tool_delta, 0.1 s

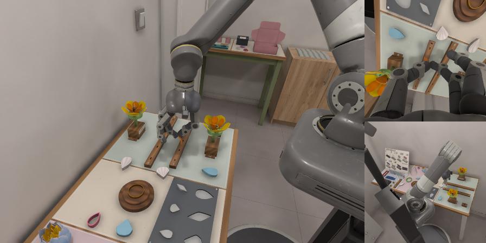R 18 462 600, 0 100 1, -100 0 0, 0, tips 0 1 170, 30 60 178, 0 20 177, -30 60 178. Camera 602, 3 57 82, 100 -5 0

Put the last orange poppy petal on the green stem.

R488472473501501461500t500506496i500500500m500489496r500499500
